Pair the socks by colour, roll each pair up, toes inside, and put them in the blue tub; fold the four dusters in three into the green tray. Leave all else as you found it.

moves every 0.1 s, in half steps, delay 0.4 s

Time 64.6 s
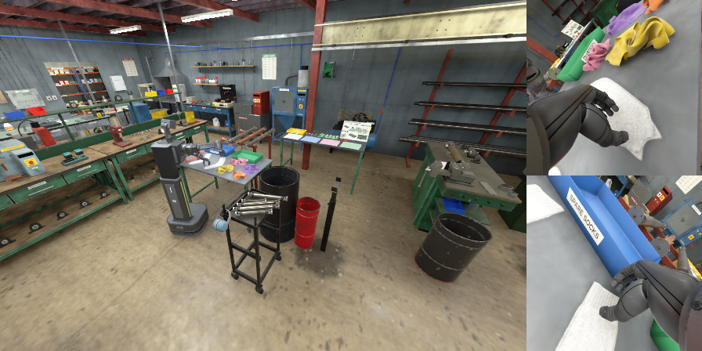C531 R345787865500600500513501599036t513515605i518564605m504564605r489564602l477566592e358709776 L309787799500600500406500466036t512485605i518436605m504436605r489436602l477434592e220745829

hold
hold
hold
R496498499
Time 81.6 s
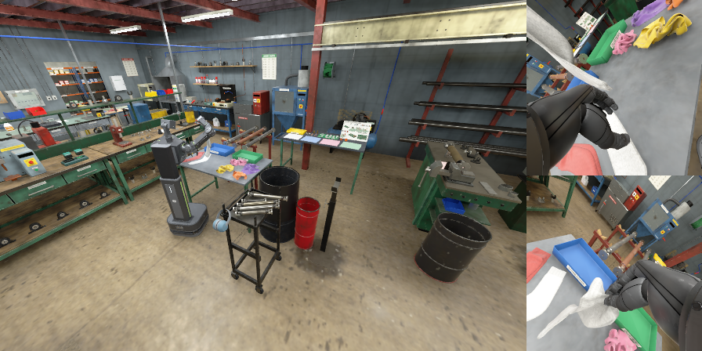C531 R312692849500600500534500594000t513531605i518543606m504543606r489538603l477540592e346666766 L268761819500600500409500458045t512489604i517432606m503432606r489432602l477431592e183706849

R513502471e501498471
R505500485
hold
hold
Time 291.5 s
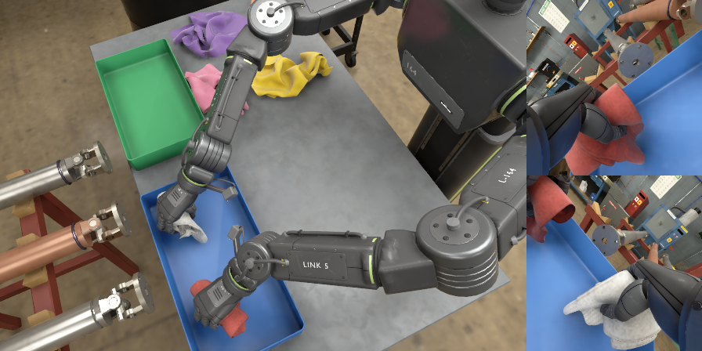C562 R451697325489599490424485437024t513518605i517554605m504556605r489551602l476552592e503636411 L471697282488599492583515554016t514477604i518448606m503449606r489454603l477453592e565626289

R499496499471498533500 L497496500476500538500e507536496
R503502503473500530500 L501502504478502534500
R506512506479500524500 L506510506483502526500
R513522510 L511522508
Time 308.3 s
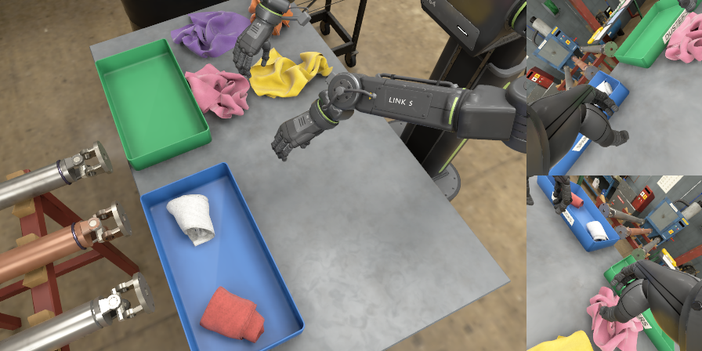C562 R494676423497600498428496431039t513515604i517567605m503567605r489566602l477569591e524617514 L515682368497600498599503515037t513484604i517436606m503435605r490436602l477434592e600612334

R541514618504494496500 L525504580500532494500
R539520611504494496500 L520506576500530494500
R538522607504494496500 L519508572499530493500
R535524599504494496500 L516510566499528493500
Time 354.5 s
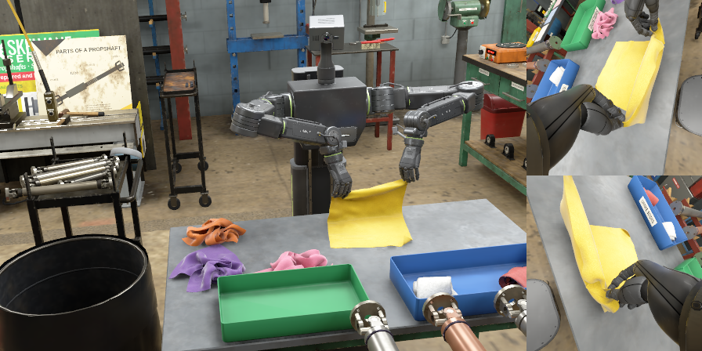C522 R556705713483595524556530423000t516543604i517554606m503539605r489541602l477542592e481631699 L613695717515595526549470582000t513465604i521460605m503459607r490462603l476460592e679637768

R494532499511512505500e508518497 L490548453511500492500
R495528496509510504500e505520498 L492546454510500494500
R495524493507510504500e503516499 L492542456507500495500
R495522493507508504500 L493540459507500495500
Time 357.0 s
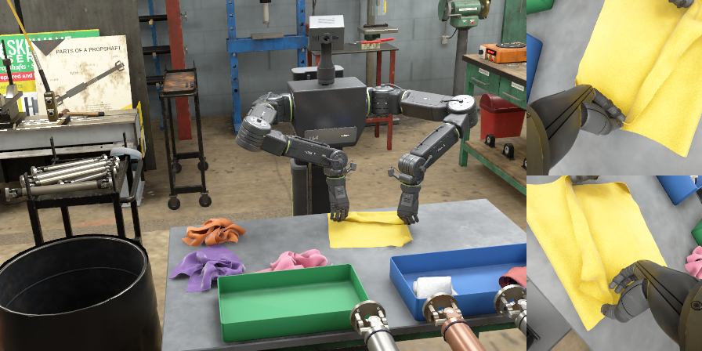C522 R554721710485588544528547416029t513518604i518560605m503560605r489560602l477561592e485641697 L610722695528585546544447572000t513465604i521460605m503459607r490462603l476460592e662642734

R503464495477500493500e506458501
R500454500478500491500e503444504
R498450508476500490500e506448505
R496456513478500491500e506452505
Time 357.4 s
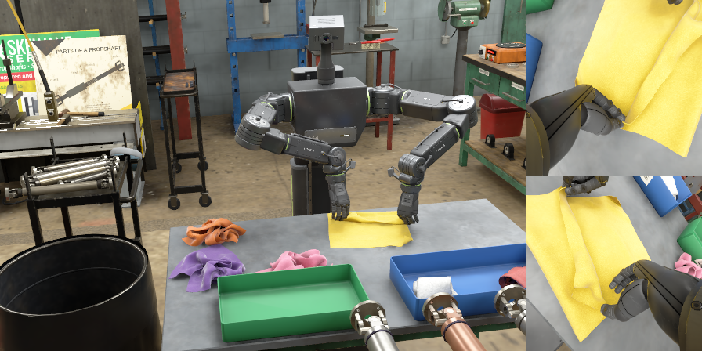C522 R555719706489594534530535411028t513519604i518560605m503560605r489560602l477562591e484640698 L610722695528585546544447572000t513465604i521460605m503459607r490462603l476460592e662642734

R495470511483500494500e509466504
Re505482503
hold
hold
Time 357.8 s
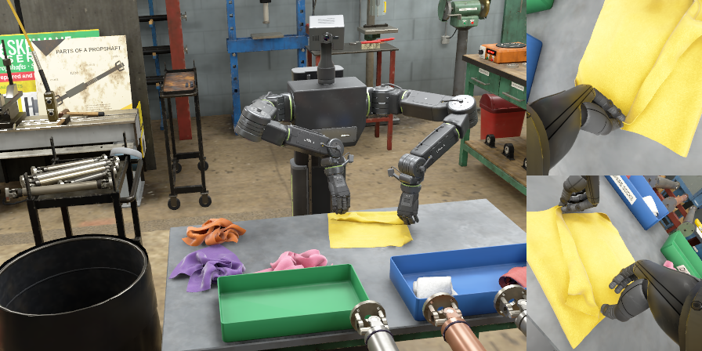C522 R556712705493598521531522407028t513519604i518560605m503560605r489560602l477562591e485633698 L610722695528585546544447572000t513465604i521460605m503459607r490462603l476460592e662642734

hold
R505500507498490499500t500503500i500497500m500498500r500497500l500497500
R512504512496480498500i500498500m501500500
R516508517495472497500t500508499i500496499m500499500
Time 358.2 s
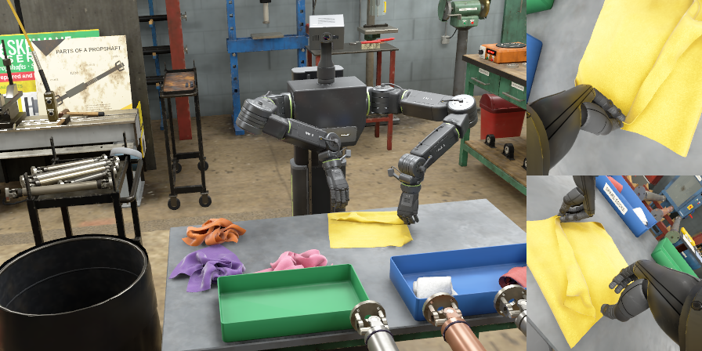C522 R555709706496599513531514406028t513519604i518560605m503560605r489560602l477562591e486628698 L610722695528585546544447572000t513465604i521460605m503459607r490462603l476460592e662642734

R517512520495466497500t499500500i500499500m500501500
R518516522493462496500t500505499i500497500m500498500
R520520523493458496500t500498500i500500501
R522524524492456494500t500502500i500499500m500499500e506516496
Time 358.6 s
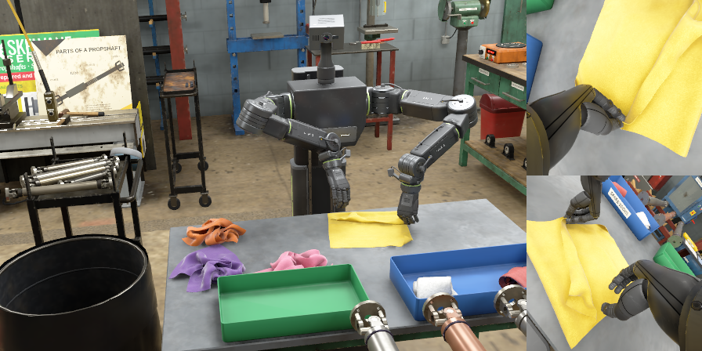C522 R557709707496599512538512408025t513521604i518558605m504559605r489557602l477559591e486628698 L610722695528585546544447572000t513465604i521460605m503459607r490462603l476460592e662642734

R522526524492456494500t500497501i500501500m500499500e506518496
R519530525492456494500e506522496
R518532527493458492500e500528496
R515536523494460490500e497530496
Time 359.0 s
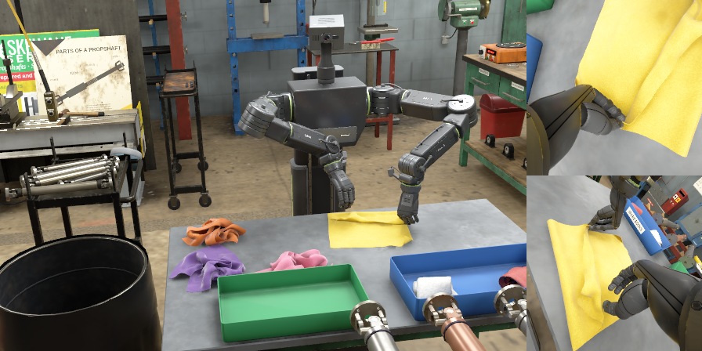C522 R560712710495600507558508419020t513524604i517556606m504558605r489557602l477559591e488631698 L610722695528585546544447572000t513465604i521460605m503459607r490462603l476460592e662642734

R511538519494464490500
R505538512495474493500
R501534507
R498524504
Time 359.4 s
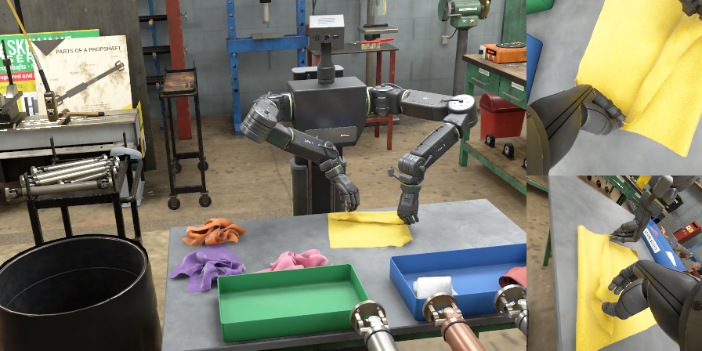C522 R564717714498600501577502436022t513522605i518556605m504557605r489557602l477559591e489634697 L610722695528585546544447572000t513465604i521460605m503459607r490462603l476460592e662642734

hold
hold
hold
hold
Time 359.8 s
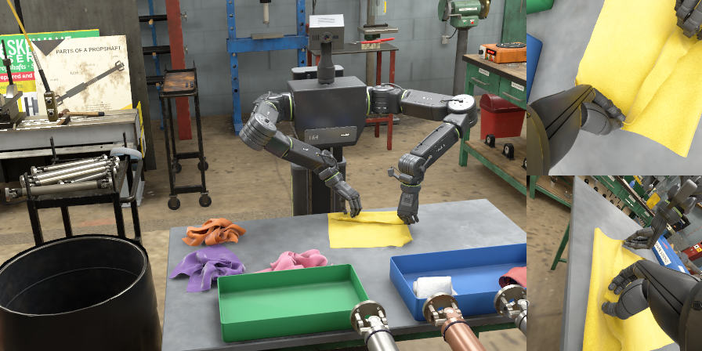C522 R565724716502600498585498448022t513522605i518556605m504557605r489557602l477559591e489640697 L610722695528585546544447572000t513465604i521460605m503459607r490462603l476460592e662642734

R500498500499500497500t500505500i500495500m500496500r500495500l500495500
hold
Rt500505500i500495500m500496500r500495500l500495500
Rt500505500i500494500m500496500r500495500l500495500
Rt500505500i500495500m500496500r500495500l500495500
Rt500505500i500494500m500496500r500495500l500495500
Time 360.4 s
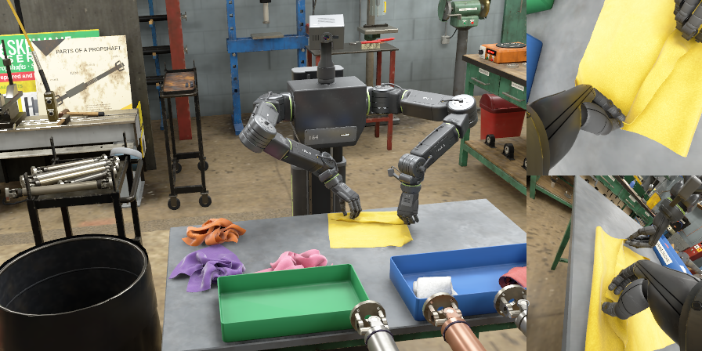C522 R565725716502600498585497448020t513523605i518555605m504556605r489556602l477558592e488642697 L610722695528585546544447572000t513465604i521460605m503459607r490462603l476460592e662642734

Rt500505500i500494500m500496500r500495500l500495500
Rt500505499i500494499m500496500r500495500l500495500
Rt500505500i500493498m500496500r500495500l500495500
Rt500506500m500495500r500494500l501495500
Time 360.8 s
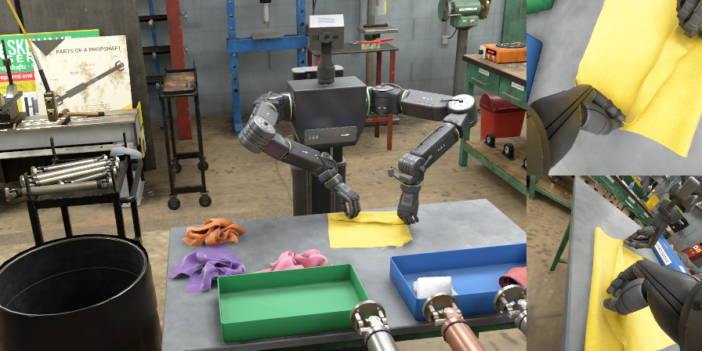C522 R565725716503600498585496448007t513529605i518548606m504551605r489549602l477551592e488642697 L610722695528585546544447572000t513465604i521460605m503459607r490462603l476460592e662642734

Rm500495500l501495500
Rt500507499m500494500
Rm500493499
Rt500510497i499498499m500497498
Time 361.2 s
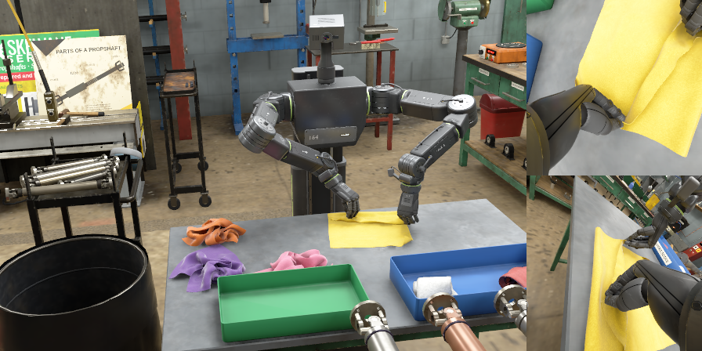C522 R565725716503600498585496448000t513534605i518542605m504546605r489543602l476544592e488642697 L610722695528585546544447572000t513465604i521460605m503459607r490462603l476460592e662642734

Rt501515496i499496499m500496497
R497498501t502519493i499494497m501495496
R496488500505502504500i499492497
R495476497506504510500
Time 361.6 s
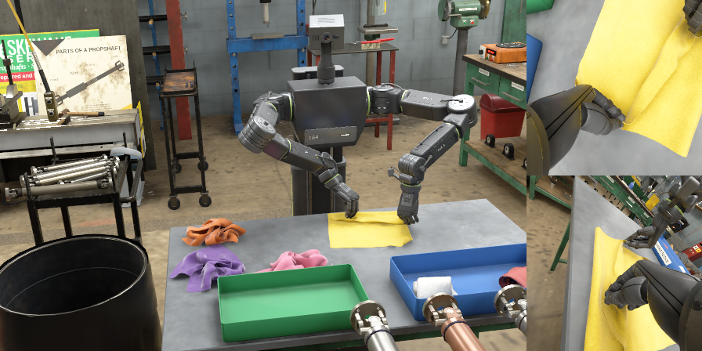C522 R565725716503600498585496448000t512534606i518541605m503543607r489539602l477540592e488642697 L610722695528585546544447572000t513465604i521460605m503459607r490462603l476460592e662642734

R492468494511508514500
R487466489514510518500
R480470481516512521500
R473474473519516525500
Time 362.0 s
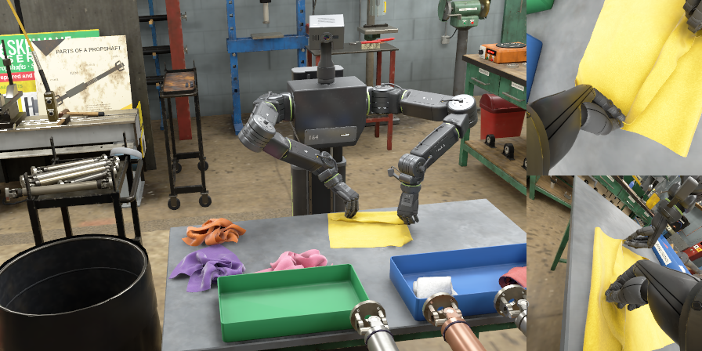C522 R565723715501600500585499447000t511540604i518544606m504543605r489539602l477539592e488639697 L610722695528585546544447572000t513465604i521460605m503459607r490462603l476460592e662642734

R467480464520518528500
R466484456520520528500e507450512
R471494455522520528500t501498500i500497499m500499500r500503500l500503500e497480505
R475504455523522527500t501497500l500504500e498508499
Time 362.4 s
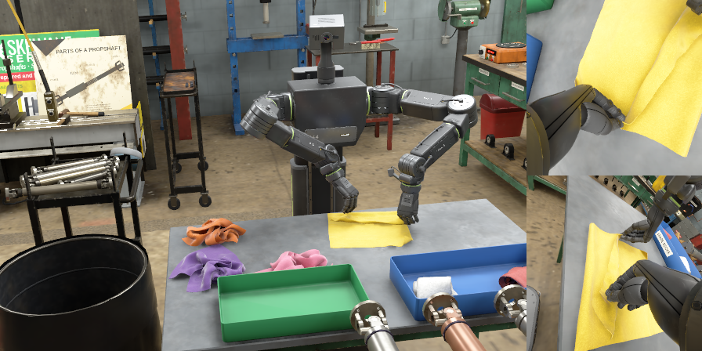C522 R562719713491599507581512443000t511540604i518544606m504543605r489539602l477539592e490631697 L610722695528585546544447572000t513465604i521460605m503459607r490462603l476460592e662642734

R482516460523520525500t501499499r500503500e512520495
R486524464523518522500
R491528473516516517500t501503498i500497499
R492528480510512512500t501505498m500499499e506534492
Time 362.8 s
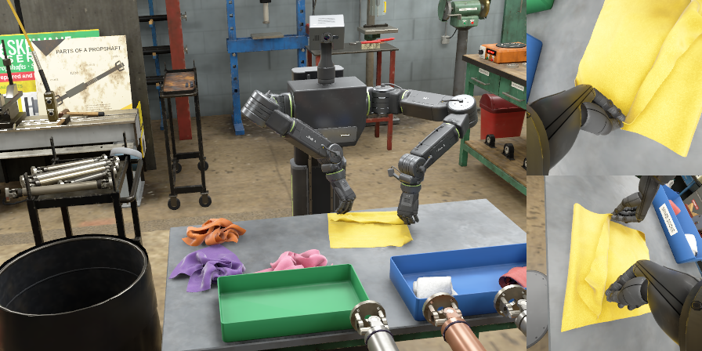C522 R557716706477595522571532437000t512538605i518544606m504543606r489540602l477541592e491622699 L610722695528585546544447572000t513465604i521460605m503459607r490462603l476460592e662642734

R494520490i500497499
R495510497501504503500
hold
R499500502500500500500
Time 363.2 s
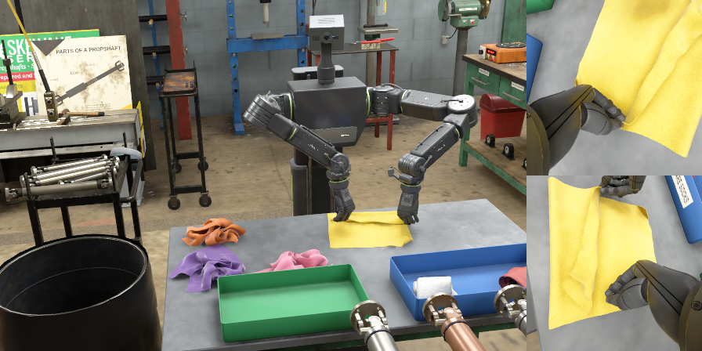C522 R554721700468587537558549435000t512536604i518543606m504542605r489542602l477543592e493627698 L610722695528585546544447572000t513465604i521460605m503459607r490462603l476460592e662642734

hold
hold
hold
R496492503493506496500t500503499l500501500
R495484506486514493500t500498500i500502500m500504500r500505500l499505501 Lt501492497i496502499m500500498r499495500l499496500
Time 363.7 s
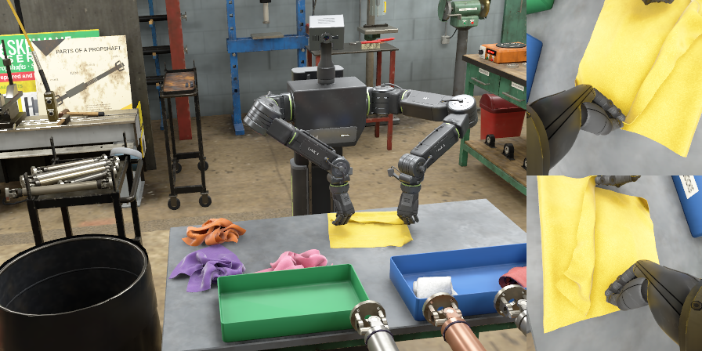C522 R554722700468587538556550434000t512537604i518543606m503542605r489542602l477543592e493629697 L610722695528585546544447572000t513465604i521460605m503459607r490462603l476460592e662642734

R496480509481518489500t500488501i501511502m500513502r500509500l499510501 L497496501497500501500t500506499i497490501m500489499r499487501l499486501
R496478509479520488500t500481501i501516501m500516501r500519501l500515500 L496494498495500502500t500516500i498479501m500481500r499482500l500480500
R496480509479520488500t500483500i500516500m500510499r500514500l501511500 L496490494488498505500t501519500i499483500m500486499r500482501l501485500
R496480509481520489500i499511499m500508499r500509499 L495488491484496510500i499487499m500490499r501490499l501493499
R496480509481520489500t500497500i499504499r500503499l500505499 L495482491478492514500t500505500i499496499m500497499r501495499l501495499
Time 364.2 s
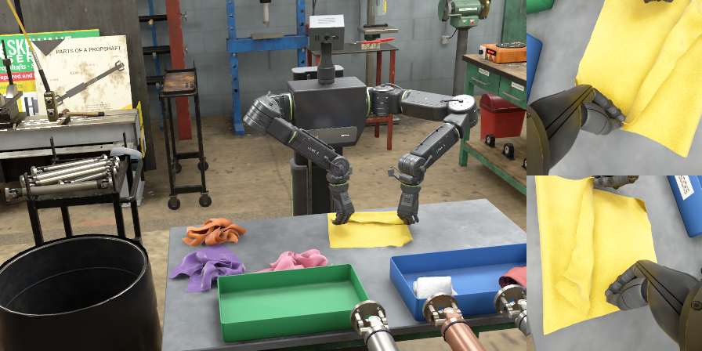C522 R554721700470588536555547431000t512536604i518543606m503542605r489543602l477545592e492627698 L610722695528585546544447572000t513465604i520460605m503458607r489461603l476459592e662642734

R496480507478520489500t501499500 L498476495472486515500
R496480509478520489500t501501500i499499499 L500470500468482516500
R496480509478520489500 L503466508465478516500
R496480509481520489500 L505464518463478516500
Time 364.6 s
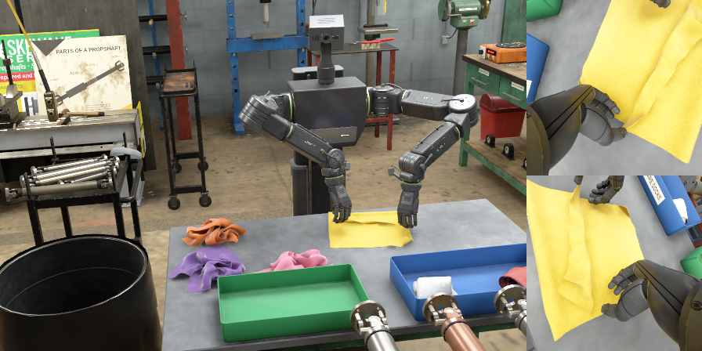C522 R553718701481594528549534420028t512518604i519561606m503557605r489560602l477559592e488625699 L609721693525588541545452575028t513481604i518441605m503441605r489441603l476441592e663642736

R497480510481518489500e500502500 L508466529463478516500
R497482510480518490500 L511472537466480515500
R496482509480518490500 L512478539471484513500
R496488507486514493500 L507486530480490508500
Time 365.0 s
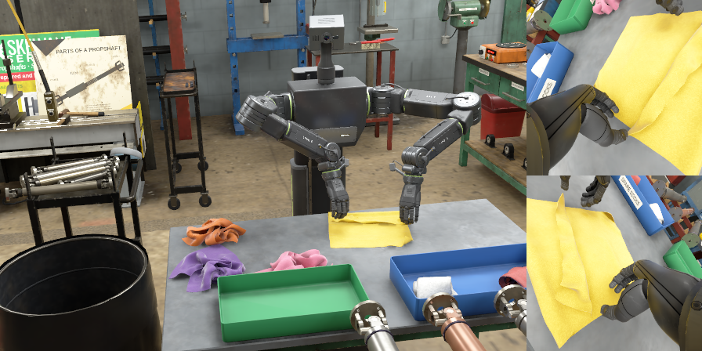C522 R553715701490598518541520411030t513518604i518561605m503561605r489561602l477562591e486626699 L609717692513595527541470586030t513482604i517439605m503440605r489439602l477437592e669642744

L503492517
hold
hold
hold
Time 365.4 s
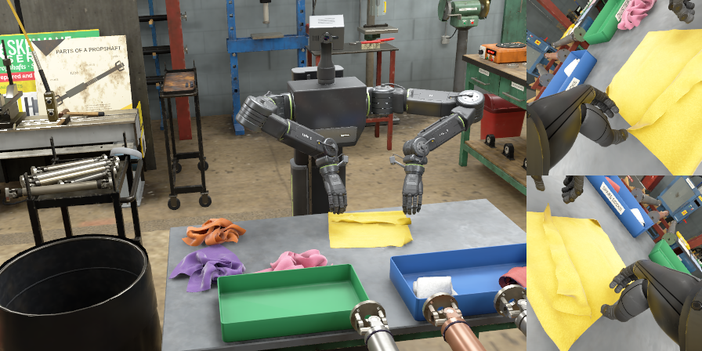C522 R553712702497600507531507405030t513518604i517561605m503561605r489561602l477563591e486626699 L611712697503600507531492595030t513482604i517439605m503440605r489439602l477437592e676644757

B499500500
R499498502 B490500500
B477500499
B468500499
